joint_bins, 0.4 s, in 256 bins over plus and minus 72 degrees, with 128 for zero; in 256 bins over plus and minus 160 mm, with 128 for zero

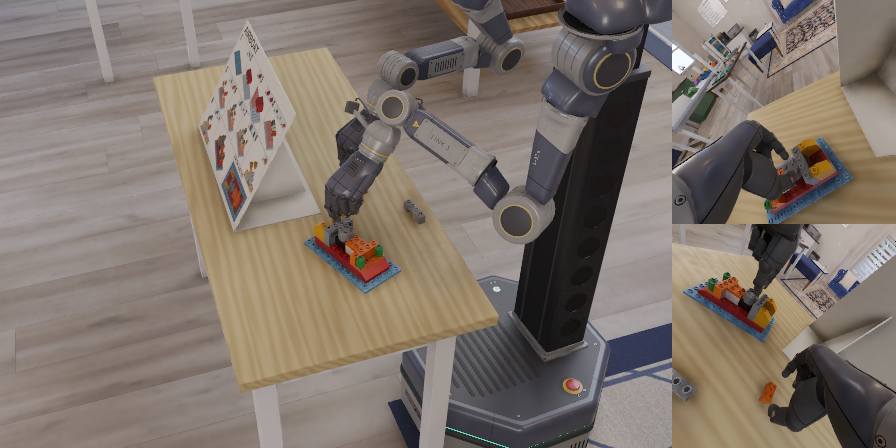R joints -29 -28 18 123 9 -59 -1, 333 -186 56, 0 2 -100, 97 24 0, 28, tips 15 17 124, 15 77 126, 7 44 74, -10 40 66, -22 39 60. L joints -2 21 -53 97 -18 -95 68, 432 -25 99, 1 -2 -100, -96 -29 0, 9, tips 16 -30 124, 16 -64 125, 7 -44 65, -10 -42 58, -22 -41 52. Torso joints 569. Base. Camera 861 1092 1111, -26 -71 -66, -93 36 -2

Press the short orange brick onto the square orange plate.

128 128 127 128 126 128 129 75 128 128 128 128 128 128 128 128 128 128 128 128 128 128 128 174 107 137 146 151 152 63 28 127 129 128 128 128 128 127 128 131 128 129 133 128 129 131 128 128 128 128
